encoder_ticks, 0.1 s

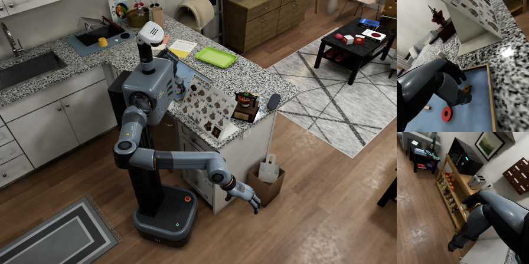R joints 52 93 -53 98 86 -51 20, 627 -446 399, 0 0 -100, 100 7 0, 96, tips 16 -13 122, 29 106 123, 6 107 124, -18 107 121. L joints -48 14 60 81 88 -74 -91, -58 593 35, 0 0 -100, -100 4 0, 36, tips 17 -21 124, 26 -73 124, 6 -73 125, -13 -40 67. Torso joints 926. Base. Camera 686 -1133 1494, -23 66 -71, 95 30 -2
2643,3102,1450,3161,3026,1470,2272,96,16,-13,122,29,106,123,6,107,124,-18,107,121,1503,2203,2728,2972,3045,1203,1008,36,17,-21,124,26,-73,124,6,-73,125,-13,-40,67,926,0,0,2048

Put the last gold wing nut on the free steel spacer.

2642,3103,1450,3161,3027,1471,2271,96,17,-12,122,29,107,123,6,107,124,-18,107,121,1514,2205,2725,2950,3043,1211,992,36,17,-20,124,26,-73,125,6,-73,125,-13,-40,66,926,0,0,2048
